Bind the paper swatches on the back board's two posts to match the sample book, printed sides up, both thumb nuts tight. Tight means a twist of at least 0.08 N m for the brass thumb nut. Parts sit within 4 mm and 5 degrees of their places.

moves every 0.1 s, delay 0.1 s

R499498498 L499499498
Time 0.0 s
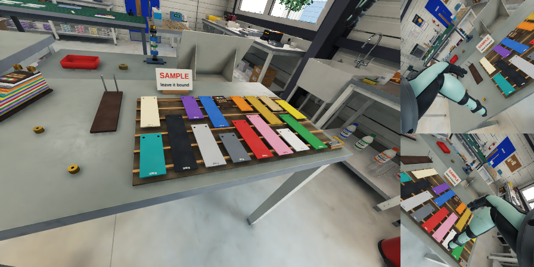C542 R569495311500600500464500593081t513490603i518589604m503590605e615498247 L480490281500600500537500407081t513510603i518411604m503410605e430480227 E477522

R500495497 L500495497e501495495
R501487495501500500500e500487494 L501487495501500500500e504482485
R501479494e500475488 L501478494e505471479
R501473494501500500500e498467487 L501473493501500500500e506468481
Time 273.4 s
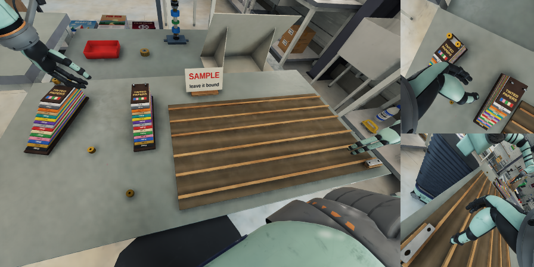C557 R648591300499600500402499478070t513498604i518581605m503580605e635541246 L427569333572569505569428488030t513482604i520440606m505439605e406508254 E474546

R538509487
R527508490
R516505493
R507502496
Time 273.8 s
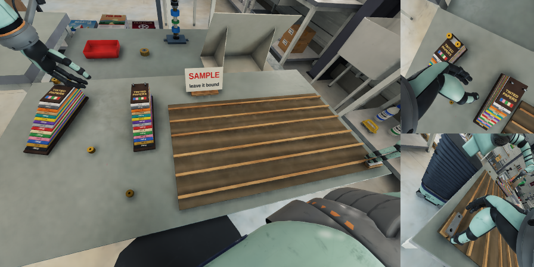C557 R660595297499600500402499479070t513498604i518581605m503580605e635540252 L427569333572569505569428488030t513482604i520440606m505439605e406508254 E474546

hold
R500498499
hold
hold
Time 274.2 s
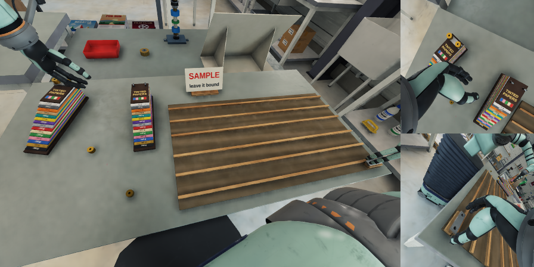C557 R661595297500600500402500479070t513498604i518581605m503580605e635540253 L427569333572569505569428488030t513482604i520440606m505439605e406508254 E474546

hold
hold
R498499499
L499499498
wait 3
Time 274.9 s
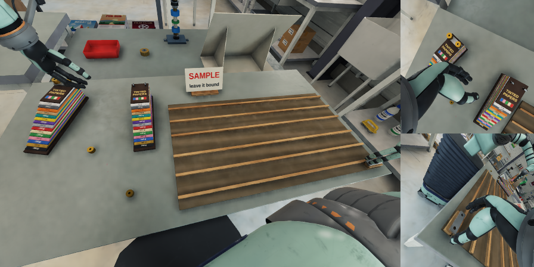C557 R661595297500600500402500479070t513498604i518581605m503580605e635540253 L427569333572569505569428488030t513482604i520440606m505439605e406508254 E474546

Ri499501500m500496500
Rt500497500i498504500m500481495
Rt500494499i496506499m501462478
Rt500493499i496506499m502464464
Rt500494499i497504499m502478465
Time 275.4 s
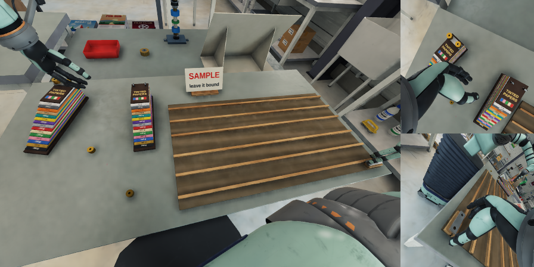C557 R661595297500600500402500479062t513494604i515586605m503550592e635540253 L427569333572569505569428488030t513482604i520440606m505439605e406508254 E474546

hold
hold
Rm500499497
hold
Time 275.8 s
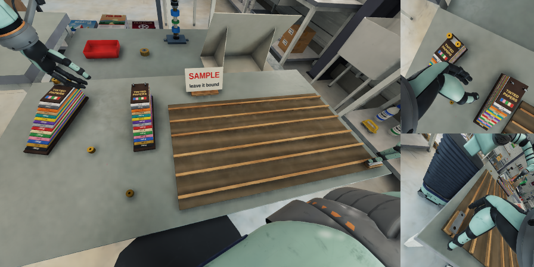C557 R661595297500600500402500479061t513489603i513589604m505536563e635540253 L427569333572569505569428488030t513482604i520440606m505439605e406508254 E474546

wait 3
R498503497t500505501i500496501
R497507496500501500500
R498508496t500505501i500496501
R499507497t500504501i500497501
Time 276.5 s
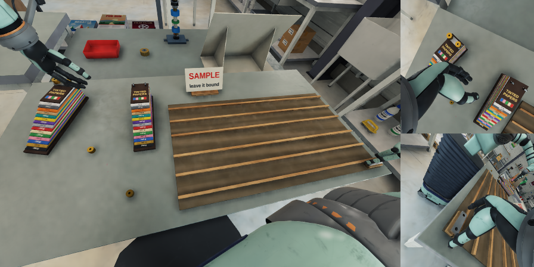C557 R661597296500600500402500479056t513493604i513585605m505536562e635541252 L427569333572569505569428488030t513482604i520440606m505439605e406508254 E474546

R499503499t500509502i500491502m500500499
Rt500502501i500498501m501500500
Rt500508501i500492501m500500499
Rt500514501i500487501m500500497
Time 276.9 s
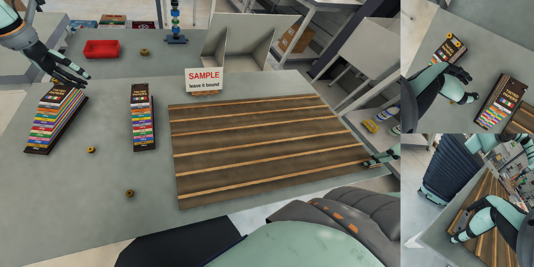C557 R660600296500600500402500480046t513499606i513579607m505536562e635543251 L427569333572569505569428488030t513482604i520440606m505439605e406508254 E474546

Rt500496499i500505499m500500501
Rt500492498i500505498m500500501
Rt500496499i500507499
Rt500505500i500495500m500500499
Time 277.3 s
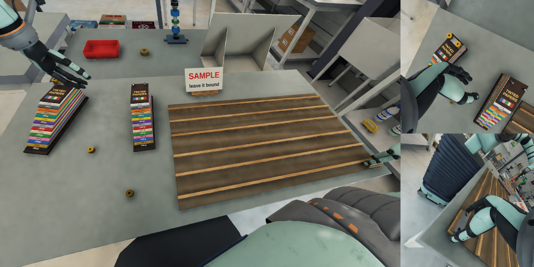C557 R660600296500600500402500480046t513499605i513579607m505536562e635543251 L427569333572569505569428488030t513482604i520440606m505439605e406508254 E474546

Rt500500499i500502499m500500501
Rt500504500i500497499m500500501
Rt500507500i500494499
Rt500506500i500496500m500500499
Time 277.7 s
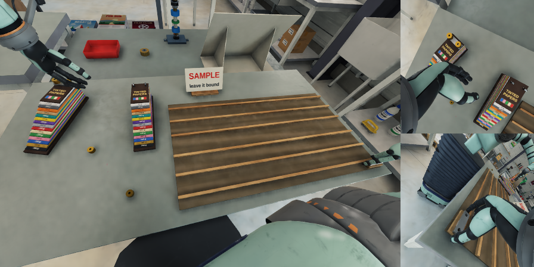C557 R660600296500600500402500480045t513500605i513578606m505536562e635543251 L427569333572569505569428488030t513482604i520440606m505439605e406508254 E474546

Rt500508500i500495500m500500497
Rt500506500i500498500
Rt500508500i500495500m500500497
Rt500509500i500494500
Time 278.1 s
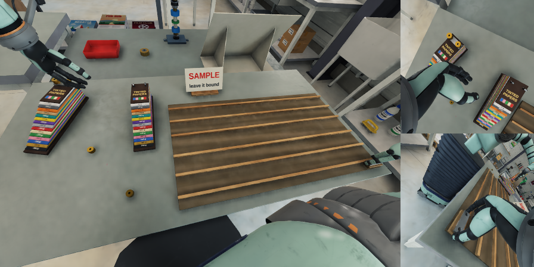C557 R661600296500600500402500480038t513504605i513572606m505536560e635543251 L427569333572569505569428488030t513482604i520440606m505439605e406508254 E474546

Rt500510500i500493500m500500498
Rt501511500i501491500m500500498
Rt501512500i501490500
Rt501513499i501489499m500500498
Rt501514499i500488499
Rt501516499i500487499m500501498
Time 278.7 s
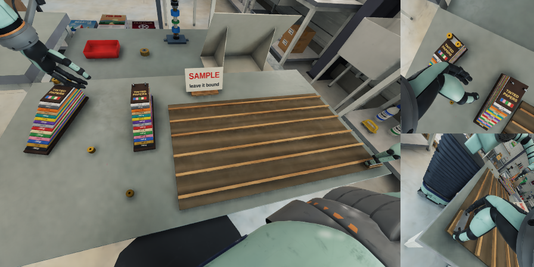C557 R661600296500600500402500480036t513505605i513571605m505537556e635543251 L427569333572569505569428488030t513482604i520440606m505439605e406508254 E474546

R499493498t501518499i501485499
R497486499t501519498i501484498m500501498
R489480501
R479477504
